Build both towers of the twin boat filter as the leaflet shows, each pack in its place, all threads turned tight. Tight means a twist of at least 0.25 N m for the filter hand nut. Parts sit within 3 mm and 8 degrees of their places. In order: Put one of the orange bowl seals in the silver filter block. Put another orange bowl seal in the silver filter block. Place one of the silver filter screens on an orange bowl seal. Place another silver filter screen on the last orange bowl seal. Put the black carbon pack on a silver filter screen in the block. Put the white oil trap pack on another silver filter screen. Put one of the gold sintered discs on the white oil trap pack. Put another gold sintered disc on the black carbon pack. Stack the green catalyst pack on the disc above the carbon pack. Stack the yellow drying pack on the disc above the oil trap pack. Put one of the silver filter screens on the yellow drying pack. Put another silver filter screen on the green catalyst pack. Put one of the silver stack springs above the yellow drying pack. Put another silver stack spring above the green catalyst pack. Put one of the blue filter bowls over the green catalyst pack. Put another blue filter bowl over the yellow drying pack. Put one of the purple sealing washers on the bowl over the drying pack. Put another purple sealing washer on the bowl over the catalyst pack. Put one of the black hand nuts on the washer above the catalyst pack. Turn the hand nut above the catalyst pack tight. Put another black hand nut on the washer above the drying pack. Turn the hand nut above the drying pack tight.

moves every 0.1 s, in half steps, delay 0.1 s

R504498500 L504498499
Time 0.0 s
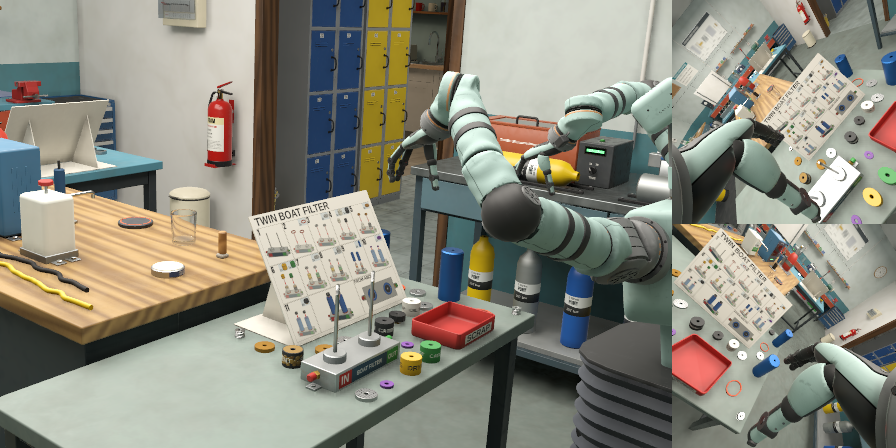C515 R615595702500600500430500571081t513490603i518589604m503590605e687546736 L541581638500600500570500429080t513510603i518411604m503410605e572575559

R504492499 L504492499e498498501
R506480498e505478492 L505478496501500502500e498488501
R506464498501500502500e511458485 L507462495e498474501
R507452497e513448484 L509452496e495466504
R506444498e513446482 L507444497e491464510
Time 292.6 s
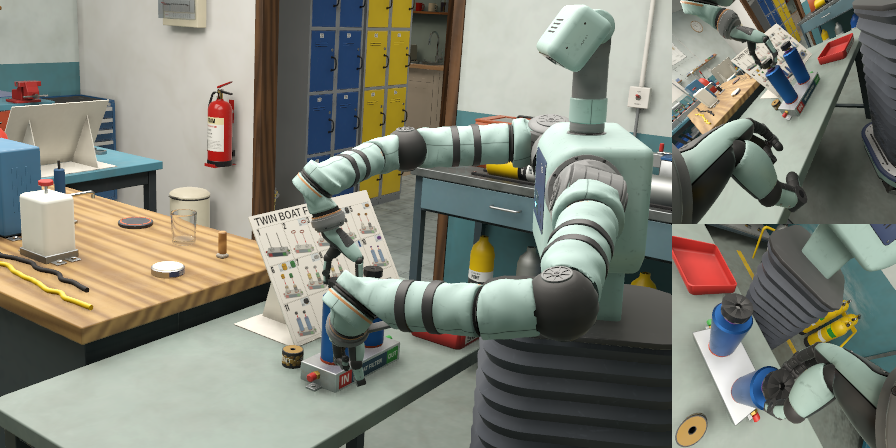C515 R506631626476596512586527457030t511518604i517562605m503560605e541572683 L512643550517598508536501407021t514484590i514437592m505464562e575587492

R502492498498608498500
R502492498498608500500e505472542
R500492498498606500500e506460535
R500492498496606500500e508456529
R500492500496604500500e506444513
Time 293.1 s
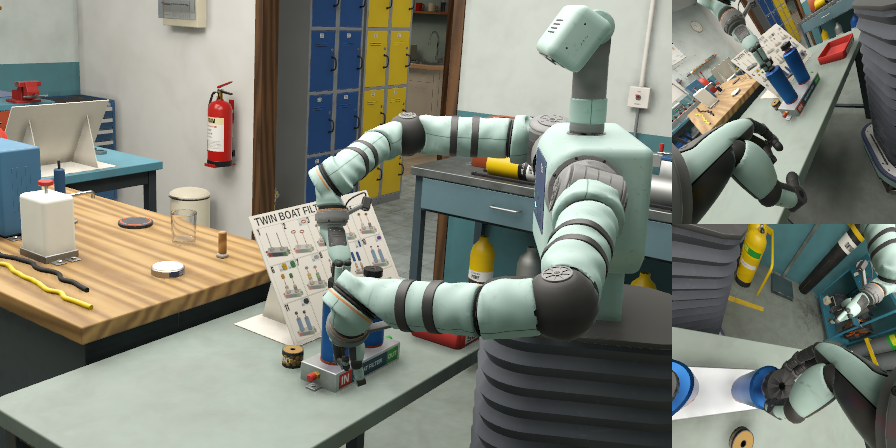C515 R506631627498596528509528404030t511518604i517561605m503559605e543565695 L512643550517598508535501407021t514484590i514437592m505464562e575587492

R500492500498604500500e506434497
R500492500498606500500
R500492500498606502500
R500492502498606502500
R500492504500608502500t506529490m501493497
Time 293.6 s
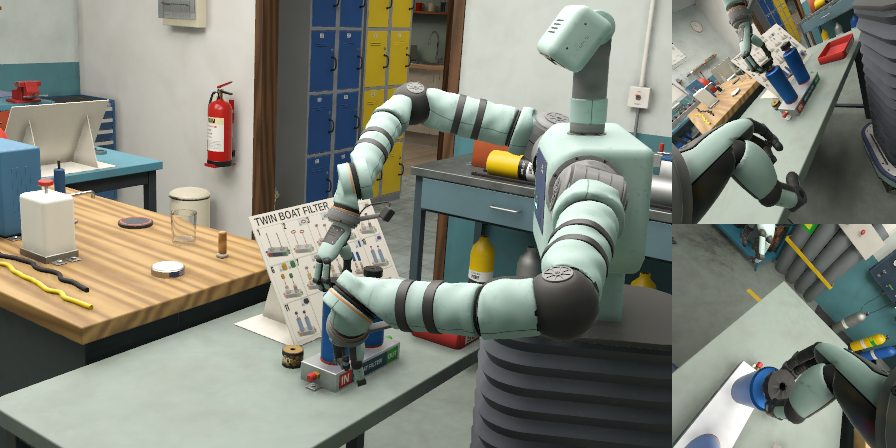C515 R506631627521596517424527441030t510518604i517561605m503559605e544548692 L512643550517598508535501407021t514484590i514437592m505464562e575587492

R500492504500608502500
R500492504500606502500e509460426
R500492504500598502500
R500492504502562504500
hold
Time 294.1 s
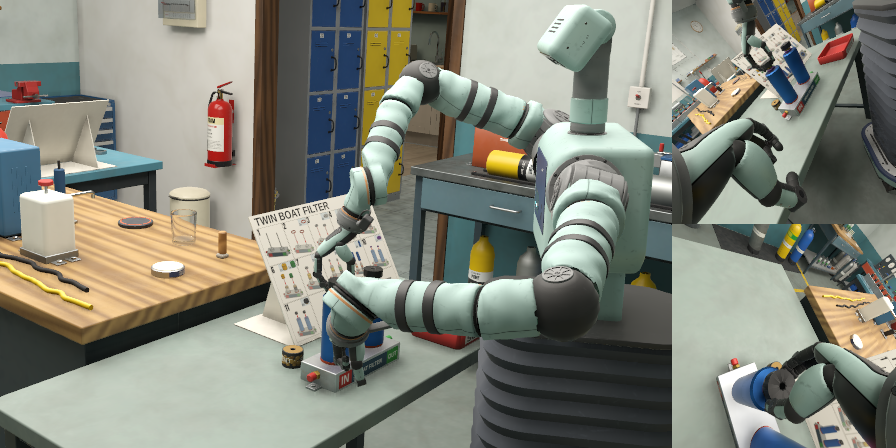C515 R507631626526596491409527530030t511518604i517561605m503560605e546536675 L512643550517598508535501407021t514484590i514437592m505464562e575587492

R500492502502504502500
hold
hold
R500492502502496502500t505523494i500485497m500494498
R500492502502492502500t502508498i500495499m500498499
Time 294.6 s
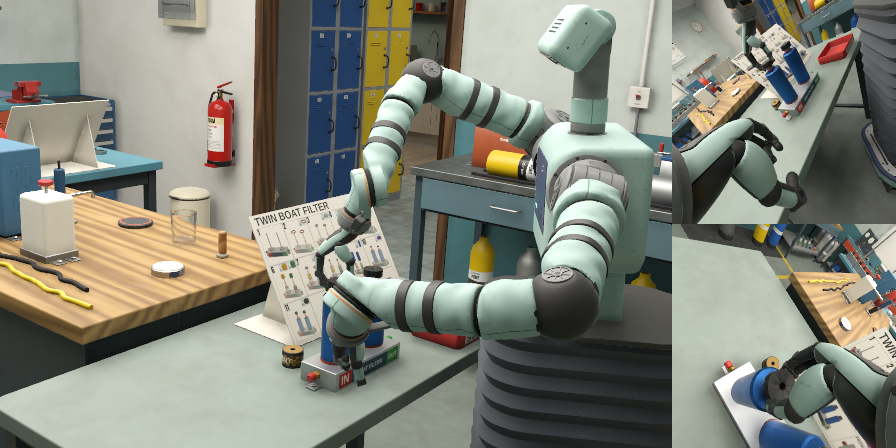C515 R507631626524596489412526540030t511518604i517561605m503560605e547536673 L512643550517598508535501407021t514484590i514437592m505464562e575587492

R500492502500490500500t500499500i500501500m500501500
R500494500500482500500t499499500m500501500
R500494500502446500500t499499500i500501500m500501500
R502494498500410500500t500499500i500501500m500502500
R502496498500396500500t500495500i500505500m501505500
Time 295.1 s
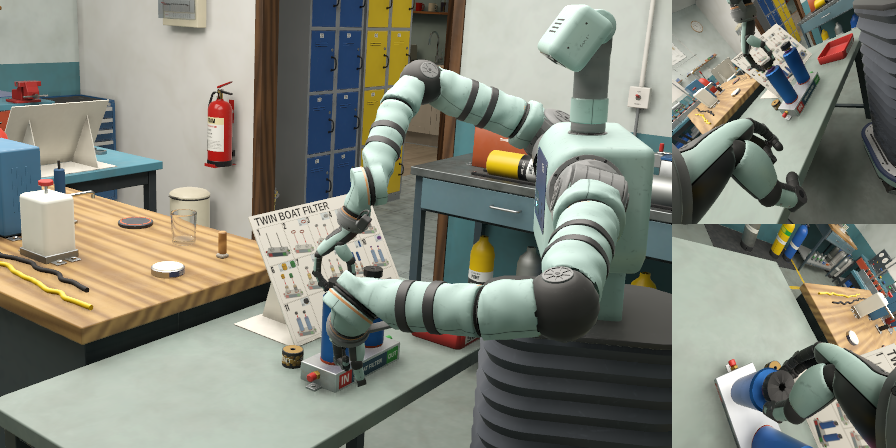C515 R506630626526596495406526519036t511515604i517564605m503562606e546537677 L512643550517598508535501407021t514484590i514437592m505464562e575587492

R504496500500394502500t501495500i500506500m501505499
R504498500498394500500t501497500i500503500m500503499
R504500500500394498500t501500500i500499500m500501500
R504498500500394500500t501501500
R506498499498394500500
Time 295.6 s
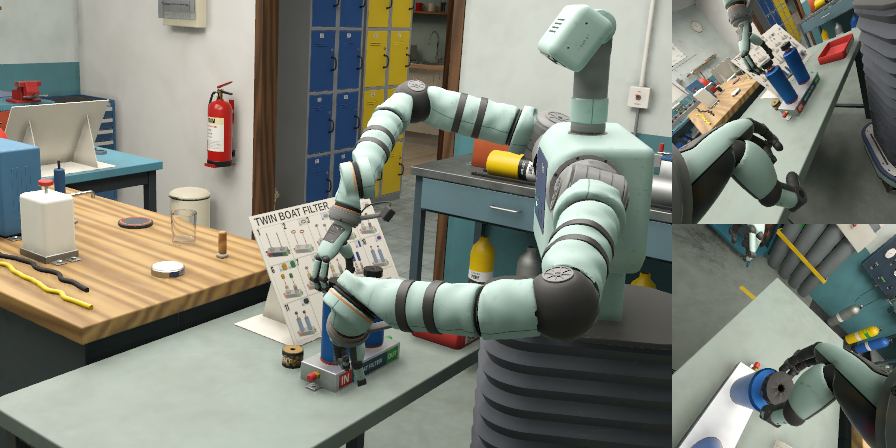C515 R506630626518596520433527431045t512510604i517569605m503568605e544550694 L512643550517598508536501407021t514484590i514437592m505464562e575587492

R506498501498394498500
R506498501500394498500
R506498501500392500500e492544469
R506498501500392500500
R506498503500394500500
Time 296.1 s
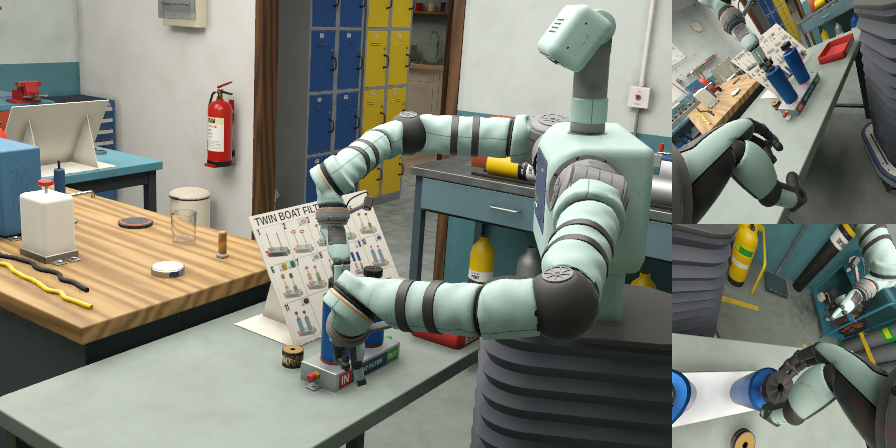C515 R506630626494597525523526406044t512511604i517567605m504568605e543567694 L512643550517598508536501407021t514484590i514437592m505464562e575587492

R506498503500394502500
R507498505502394502500
R507498505502394502500
R505498505502394500500e497500446
R503498506502394502500
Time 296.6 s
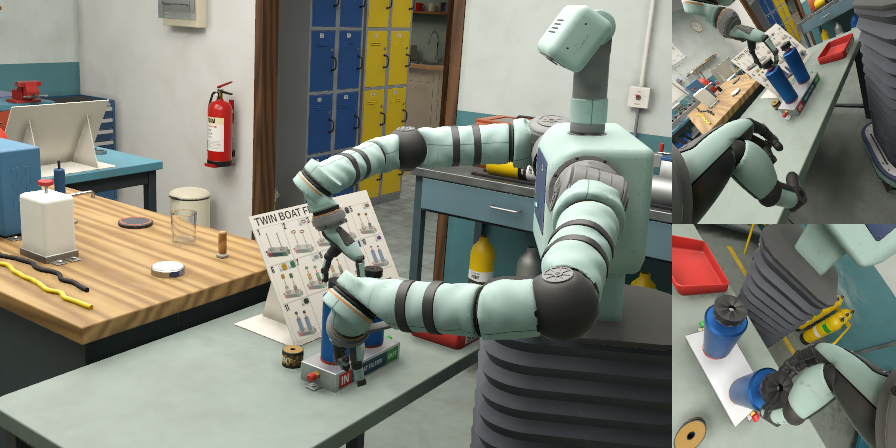C515 R507630626476597507592526469044t512511604i517567605m504568605e541573682 L512643550517598508536501407021t514484590i514437592m505464562e575587492

R503496506502394502500
R501496506502394502500
R501498506502394502500
R500498504502400502500
R500496504502438502500
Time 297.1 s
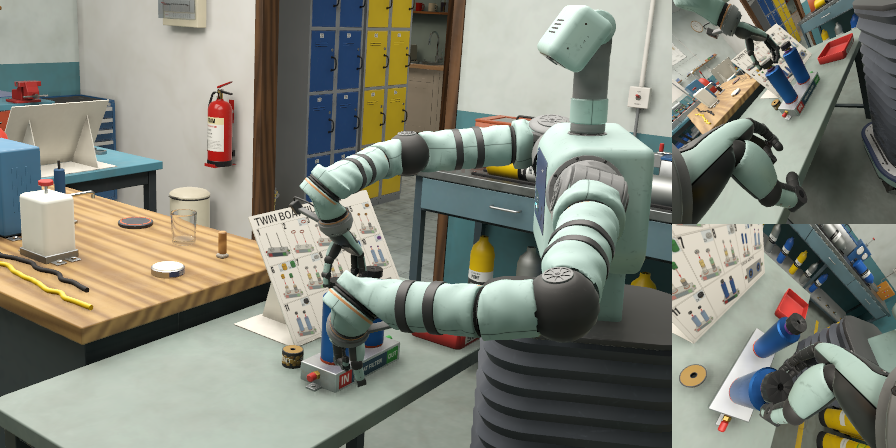C515 R507630626481597483574526562044t512511604i517567605m504568605e541574675 L512643550517598508536501407021t514484590i514437592m505464562e575587492

hold
R502496502500498502500
hold
Rt500503500i501497500m500497500
R502498502500504500500t500508500i501492500m500491500
